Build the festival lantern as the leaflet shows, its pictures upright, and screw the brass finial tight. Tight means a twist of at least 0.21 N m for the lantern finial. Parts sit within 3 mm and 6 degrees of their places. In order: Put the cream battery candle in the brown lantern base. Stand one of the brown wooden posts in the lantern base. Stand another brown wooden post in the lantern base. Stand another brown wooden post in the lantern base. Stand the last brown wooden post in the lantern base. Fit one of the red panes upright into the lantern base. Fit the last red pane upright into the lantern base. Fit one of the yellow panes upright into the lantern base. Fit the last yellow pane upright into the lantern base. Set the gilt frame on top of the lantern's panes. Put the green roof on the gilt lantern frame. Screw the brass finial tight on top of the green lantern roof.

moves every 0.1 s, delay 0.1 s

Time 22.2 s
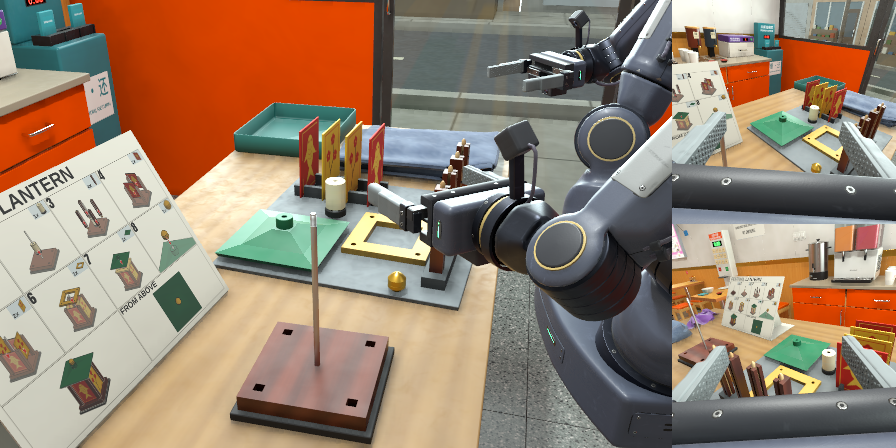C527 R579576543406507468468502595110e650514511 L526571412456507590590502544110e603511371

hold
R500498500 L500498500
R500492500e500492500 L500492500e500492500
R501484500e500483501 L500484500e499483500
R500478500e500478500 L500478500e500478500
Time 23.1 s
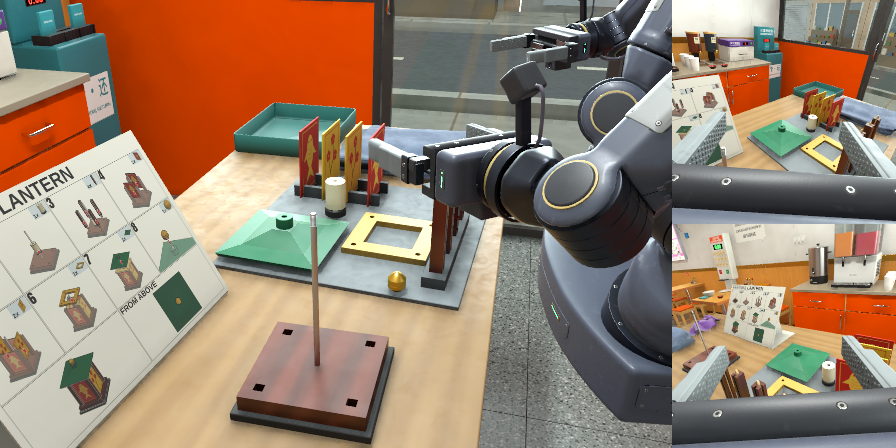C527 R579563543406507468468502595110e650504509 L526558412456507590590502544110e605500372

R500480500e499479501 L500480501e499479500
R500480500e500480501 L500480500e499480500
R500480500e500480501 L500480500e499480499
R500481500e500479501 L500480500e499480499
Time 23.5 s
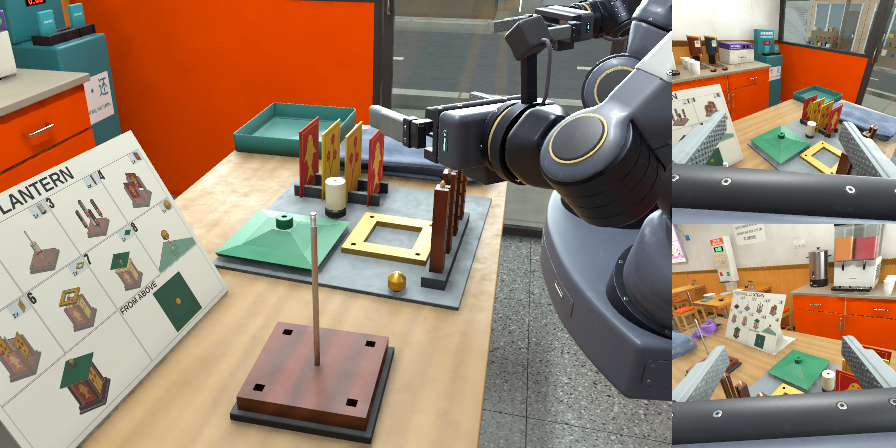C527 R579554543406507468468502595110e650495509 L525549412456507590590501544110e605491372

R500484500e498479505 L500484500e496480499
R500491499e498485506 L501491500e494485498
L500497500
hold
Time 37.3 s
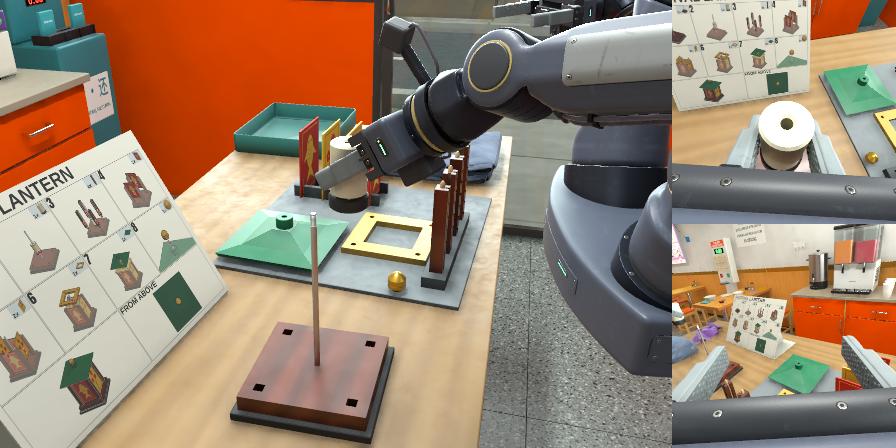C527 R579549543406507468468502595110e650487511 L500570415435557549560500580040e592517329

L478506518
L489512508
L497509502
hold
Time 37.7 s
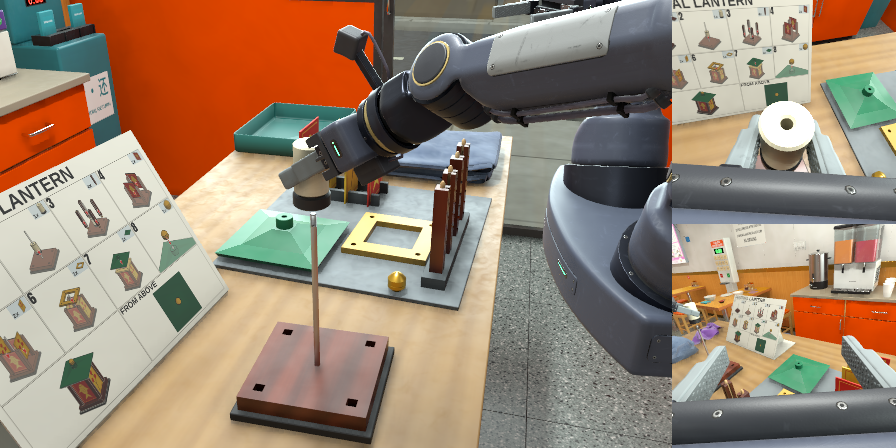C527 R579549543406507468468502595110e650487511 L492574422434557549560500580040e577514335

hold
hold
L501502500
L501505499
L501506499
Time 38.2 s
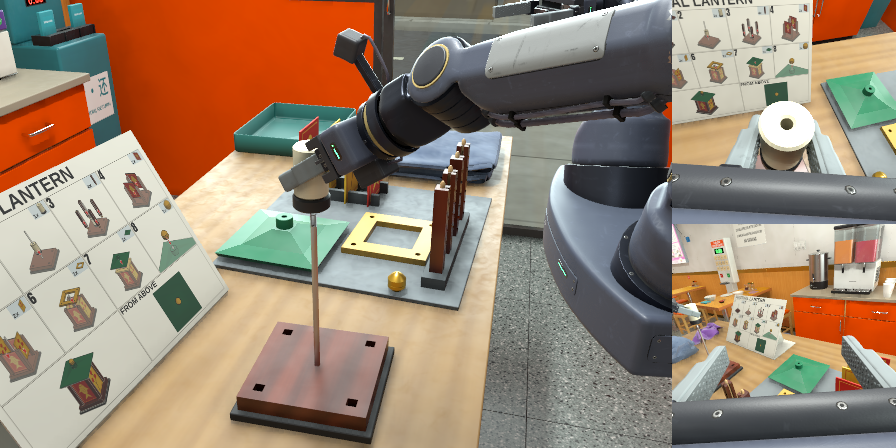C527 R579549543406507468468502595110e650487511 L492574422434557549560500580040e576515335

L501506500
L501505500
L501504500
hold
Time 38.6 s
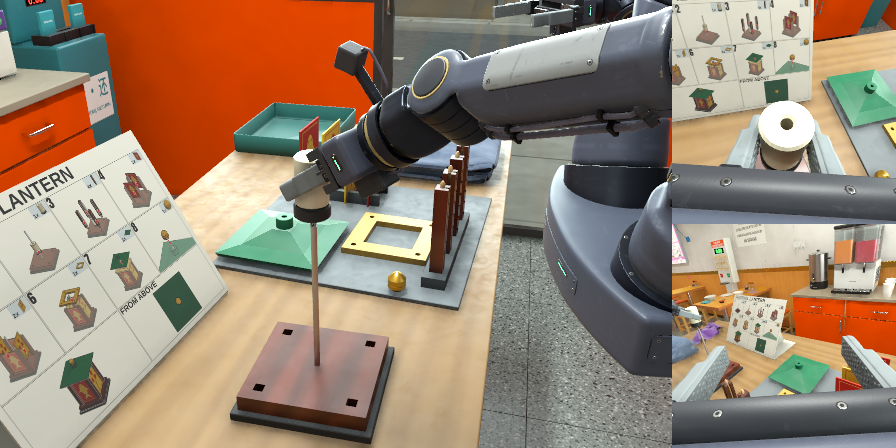C527 R579549543406507468468502595110e650487511 L492577422434557549560500580040e575517334

L500501500
hold
hold
hold
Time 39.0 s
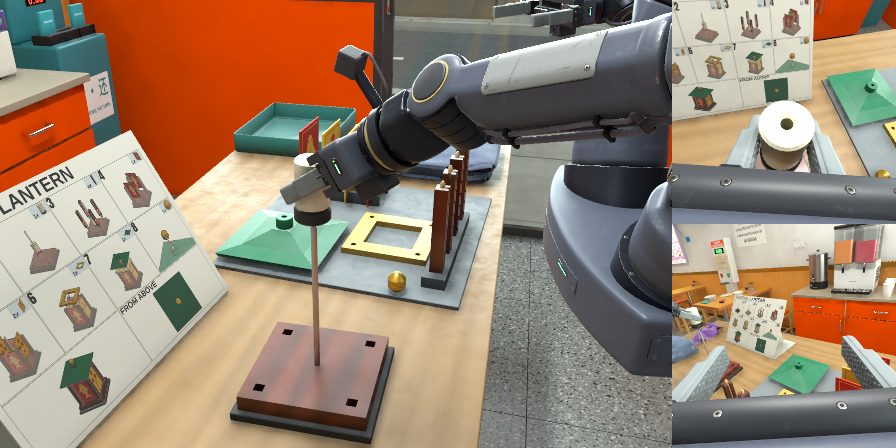C527 R579549543406507468468502595110e650487511 L492578422435557549560500580040e574518334

L501505500
L501511500
L500521500
L500530500
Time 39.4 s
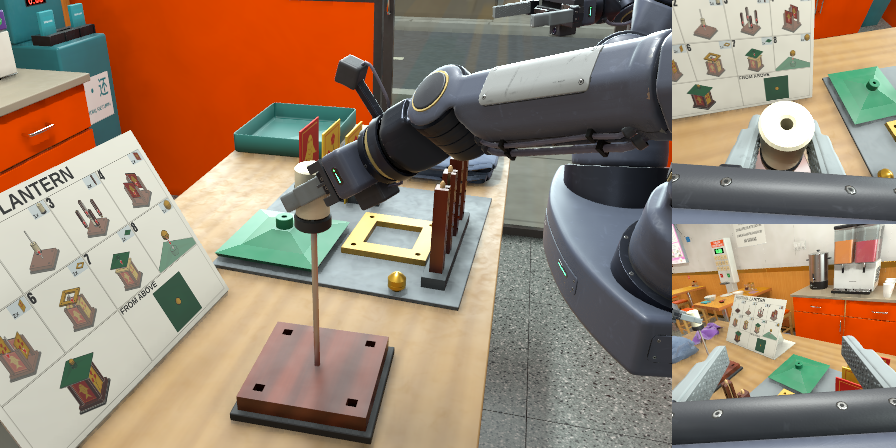C527 R579549543406507468468502595110e650487511 L492581422434557549560500580040e573521333

L500535499e485548485
L500537499
L500538499
L500539499
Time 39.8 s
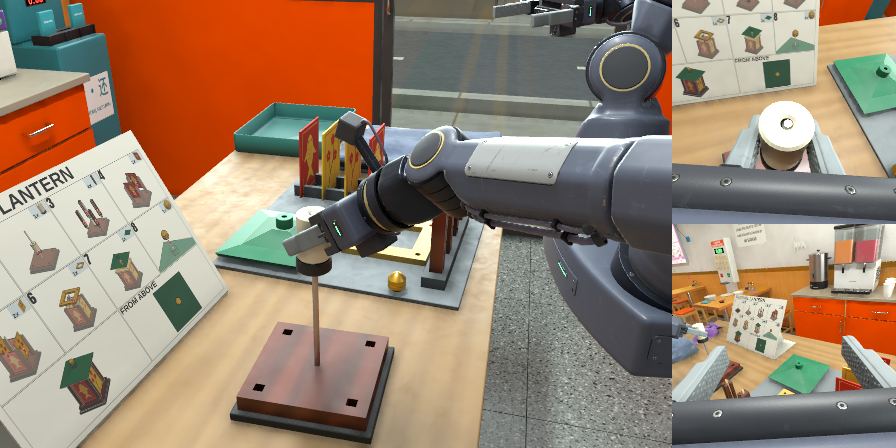C527 R579548543406507468468502595110e650487511 L492597422435557549560500580040e567539327

L500539499
L500538499
L500538499
L500538499
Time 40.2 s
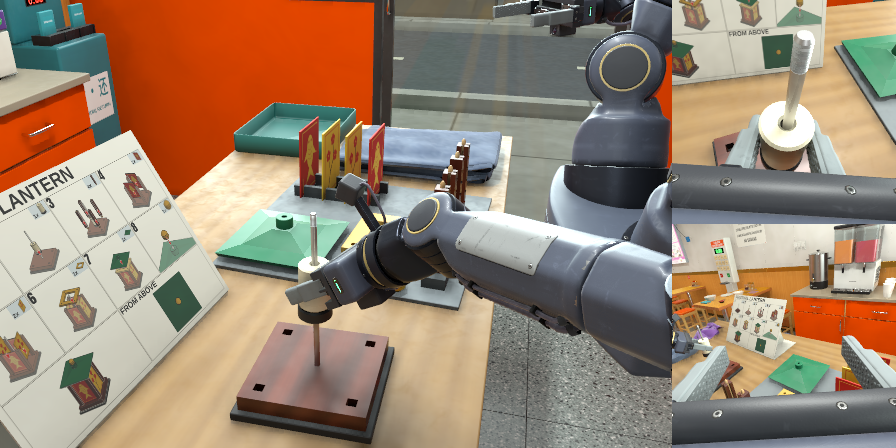C527 R579549543406507468468502595110e650487511 L492614422435557549560500580040e564559325

L500535499e505540500
L500531499
L500523499
L500515499
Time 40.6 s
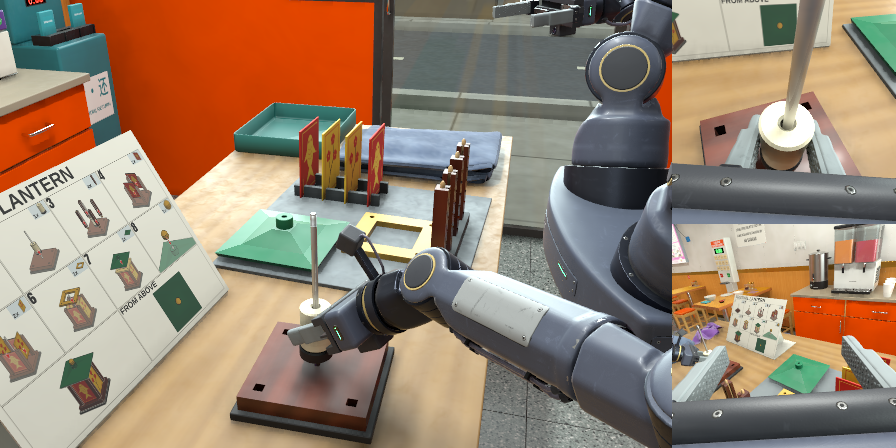C527 R579549543406507468468502595110e650487511 L492628422435557549560500580040e565576325

L500508499
L500504499500500500525
hold
hold
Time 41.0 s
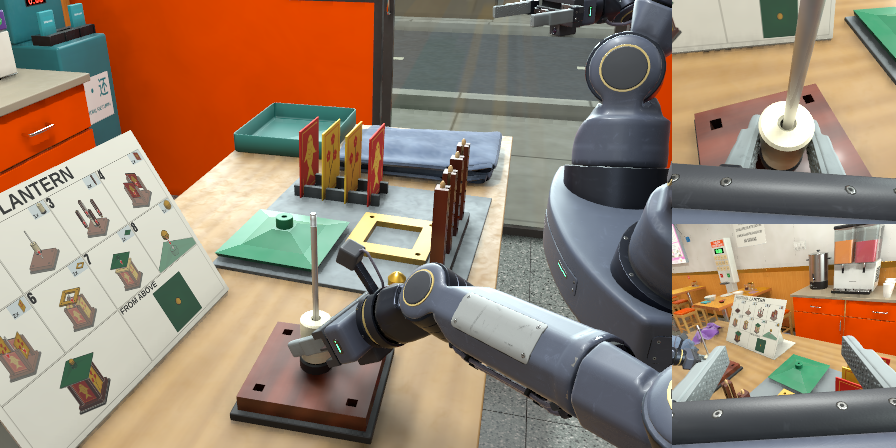C527 R579548543406507468468502595110e650487511 L492632422435557550561500580040e566580326

hold
hold
hold
hold
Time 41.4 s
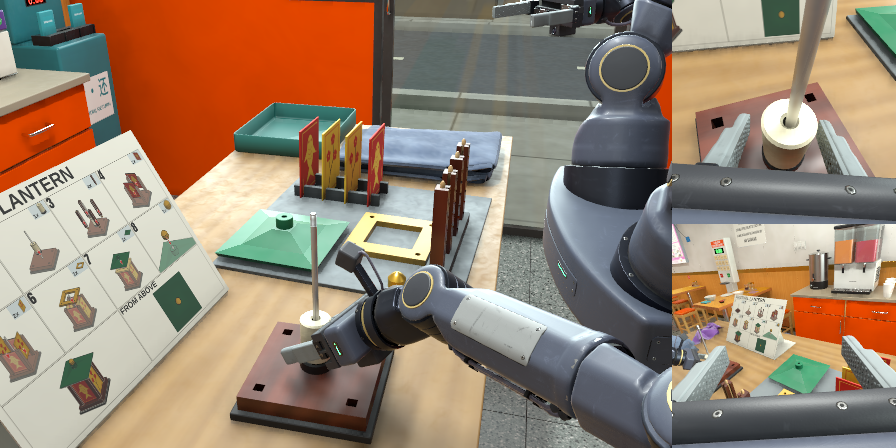C527 R579549543406507468468502595110e650487511 L492632422435557549560500580065e566580326

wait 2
L504496498
L508493495500500500480
L514488490
L519483488
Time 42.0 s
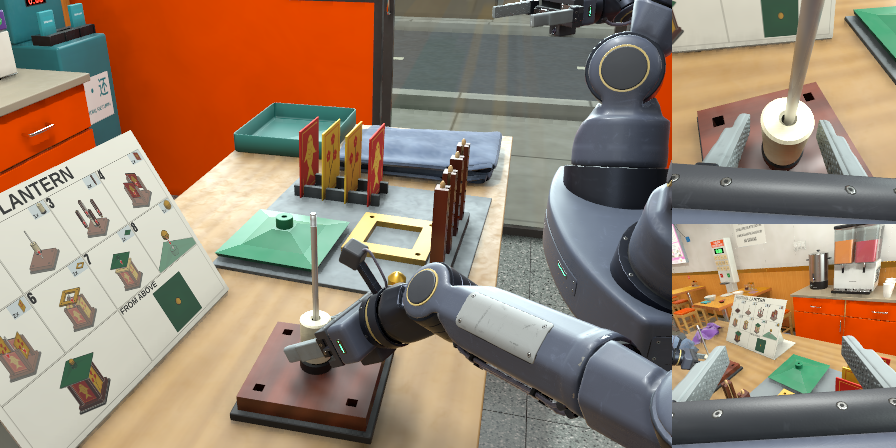C527 R579549543406507468468502595110e650487511 L493631421435557549560500580065e568579325

L521480494499500499500
L522479504497499497500
L522479518496498494500
L522479531495497492500
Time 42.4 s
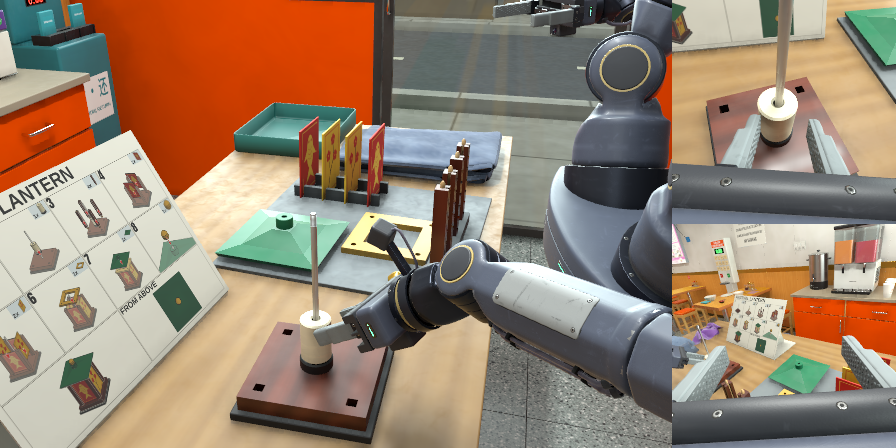C527 R579548543406507468468502595110e650487511 L502622418435560548560500580045e572570321

L521478539494496491500
L521478541493496491500e440480542
L522478541493497491500e443478548
L523477542494497490500e447476557
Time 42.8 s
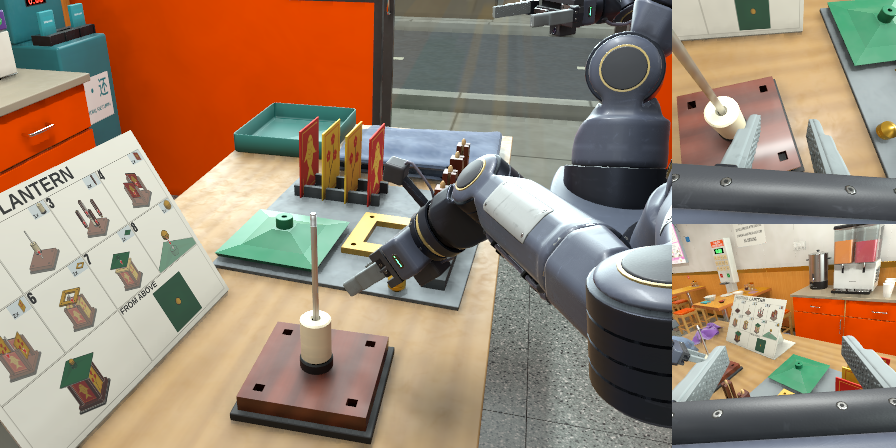C527 R579549543406507468468502595110e650487511 L511613433441571539555500583045e551561333

L523477543494496490500
L522478542494496490500
L523478543494496490500
L524480542494497490500e477482564
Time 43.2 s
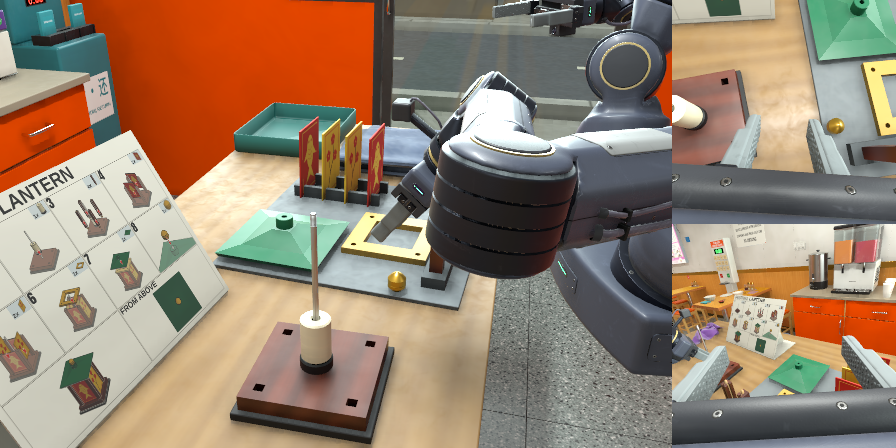C527 R579549543406507468468502595110e649486512 L521604452451582529551500586045e531550359

L525484543494497489500
L525488545495496489500
L525492545495496489500e493494563
L526495546494496489500e497499563
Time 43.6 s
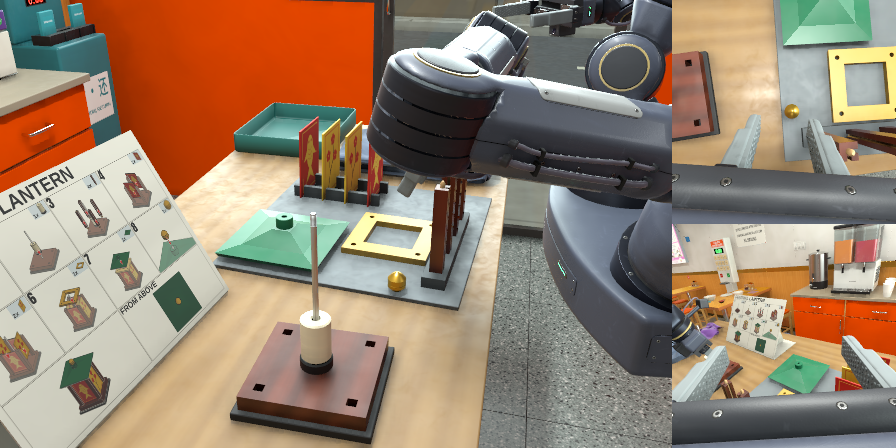C527 R579549543406507468468502595110e650487511 L531597471463591519546500589045e523543387

L526496546495496488500e502501561
L526497545495496488500e506503557
L526497545495496489500e510503555
L526496546496496489500e514504554
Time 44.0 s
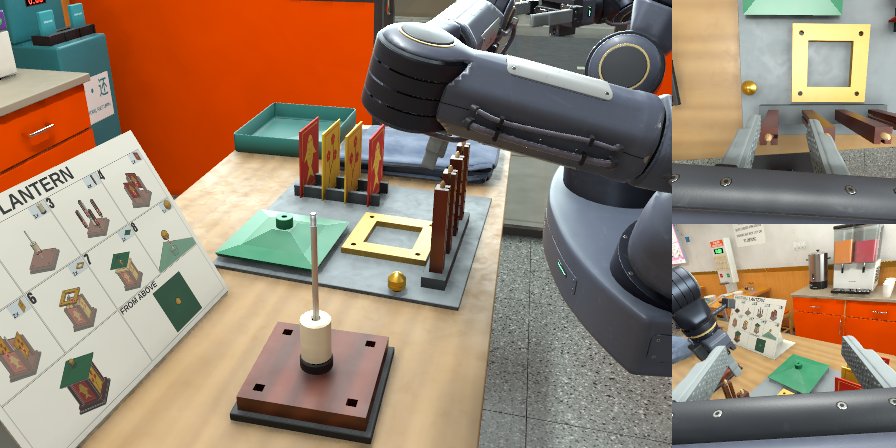C527 R579549543406507468468502595110e650487511 L542595491479597509540500592045e523543414

L525496544496496489500e516505548
L524496541497497489500e518505545
L518497531498498492500
L511497518499498495500
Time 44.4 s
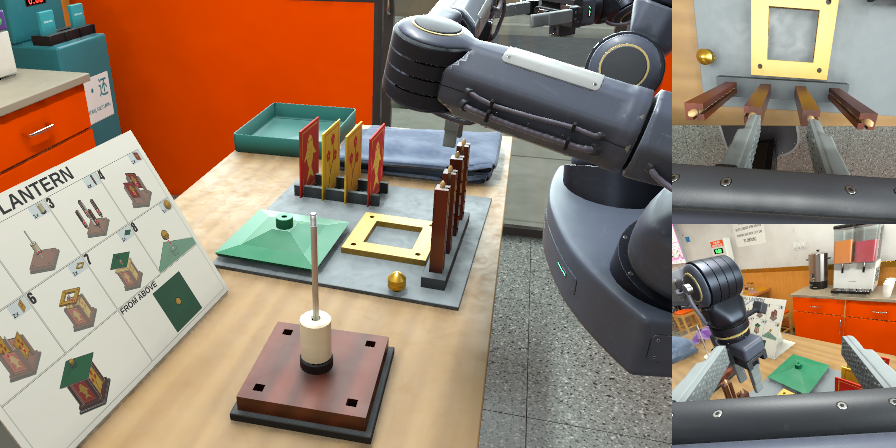C527 R579549543406507468468503595110e650487511 L552594511496600501535501594045e530545436

L505499507
hold
L500499499
hold
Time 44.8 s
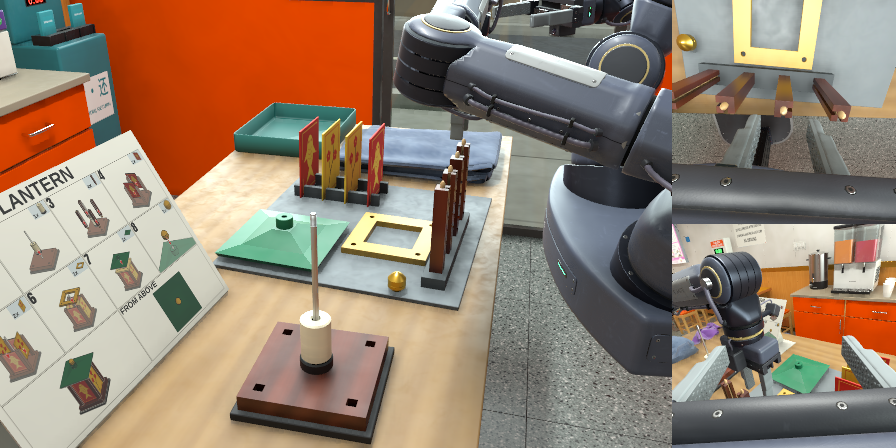C527 R579549543406507468468502595110e650487511 L555593516500600500533500594045e533545441

hold
hold
hold
L501499498
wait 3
L501504498
L501509498
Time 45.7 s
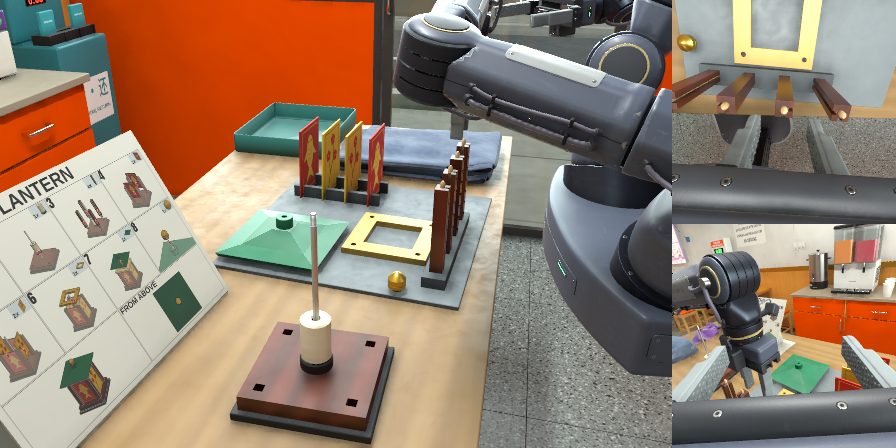C527 R579549543406507468468503595110e650487511 L555593516500600500533500594045e533545441

L501517498
L502524498
L502526498
L501524499e498514501
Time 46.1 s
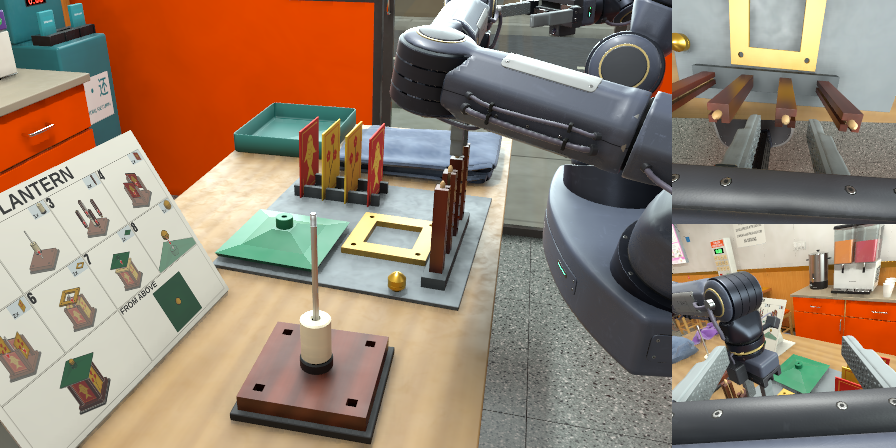C527 R579549543406507468468503595110e650487511 L556602515500600500533500594045e532548441

L501521499e498513500
L501518499e499513502
L501511499e499508500
L500506499
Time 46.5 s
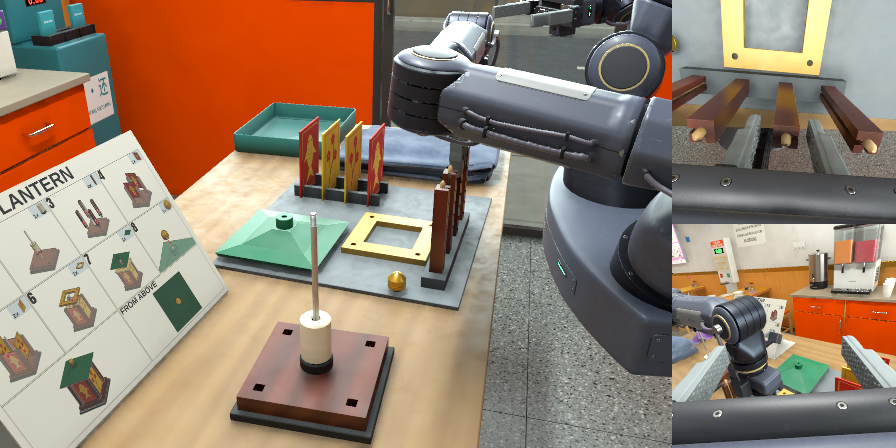C527 R579549543406507468468502595110e650487511 L556611515500600500533500594045e531554441

L500503499
hold
hold
L501499499500500500466
hold
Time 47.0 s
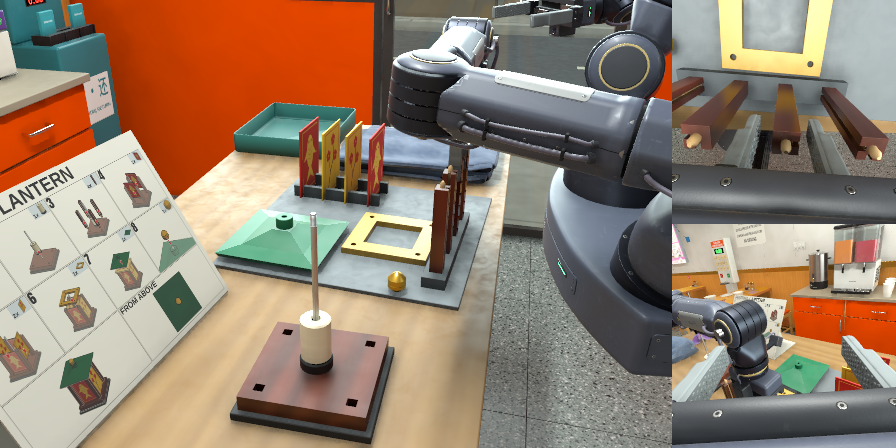C527 R579549543406507468468503595110e650487511 L556612515500600500533500594045e531555441

hold
hold
hold
hold
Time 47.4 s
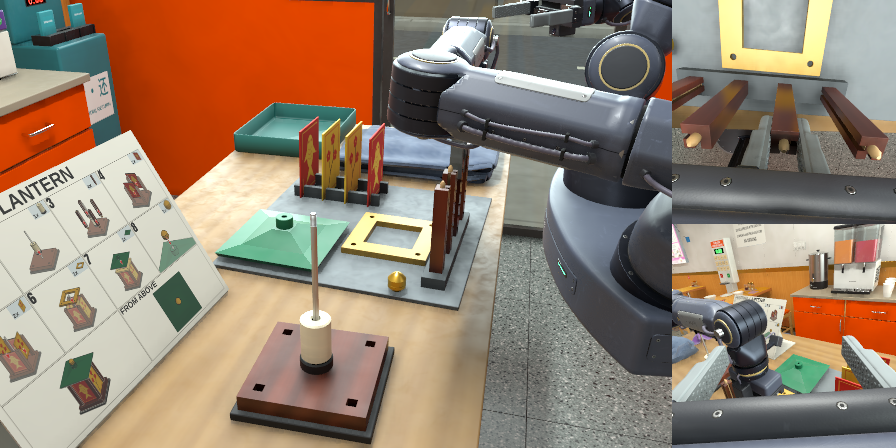C527 R579549543406507468468503595110e650487511 L556612515500600500533500594022e531555441

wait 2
L501494499
L501488498
L501479499
L498472498
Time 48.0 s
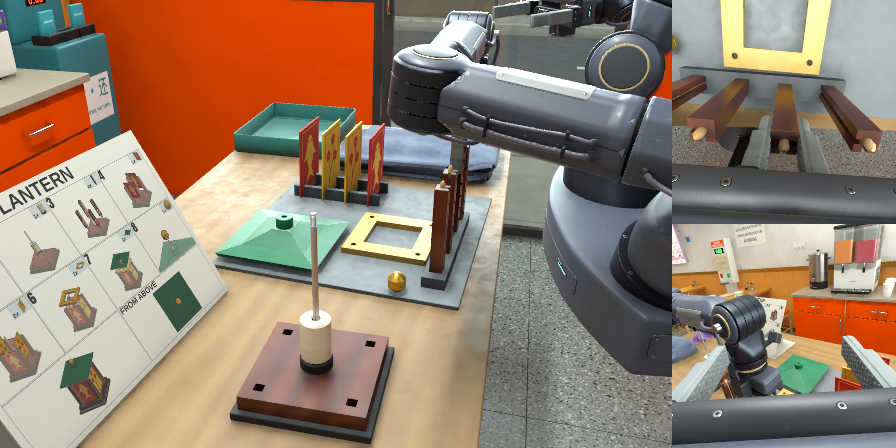C527 R579549543406507468468503595110e650487511 L556609515500600500533500594022e531554441

L489473492
L478479484500499500500
L466488477e488498475
L458495473500499500500e486503470
